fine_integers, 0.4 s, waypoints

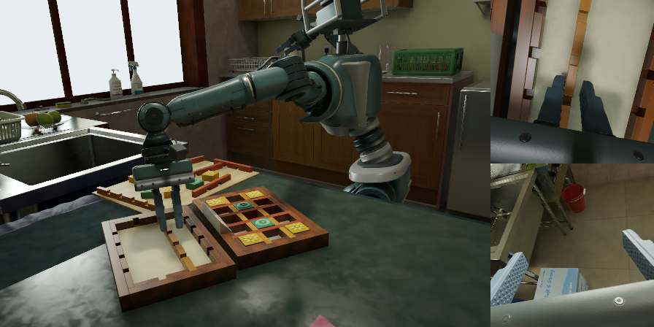R 401 -318 351, 84 16 -51, 12 -99 -11, 110. L 105 799 59, -26 19 -95, 58 81 1, 20. Base. Camera -389 1304 391, 51 -81 -30, -85 -52 -4
40137,-31752,35133,-26022,-773,-14611,11000,10460,79918,5913,-8657,-26924,-1524,1962,0,0,0

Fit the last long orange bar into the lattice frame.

40139,-31749,35116,-26018,-778,-14606,11000,12909,78848,7922,-12160,-25597,-2209,2362,2,3,0
